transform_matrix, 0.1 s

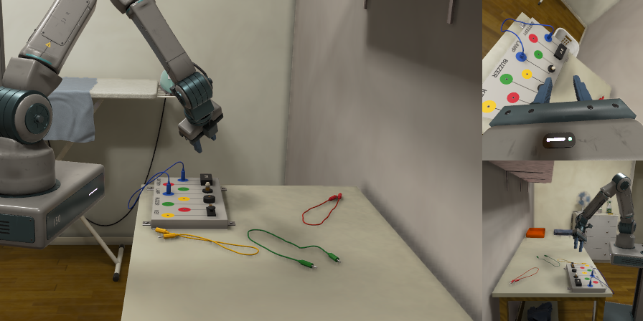R 396 343 190, -2 70 -72, 57 60 56, 42. Camera 747 -1270 605, -15 95 -27, 99 17 4
matrix: -0.819 0.573 -0.021 0.396 0.399 0.597 0.696 0.343 0.411 0.562 -0.718 0.190; gripper: 0.042

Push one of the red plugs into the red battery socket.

matrix: -0.901 0.433 0.007 0.432 0.313 0.640 0.702 0.352 0.300 0.635 -0.712 0.200
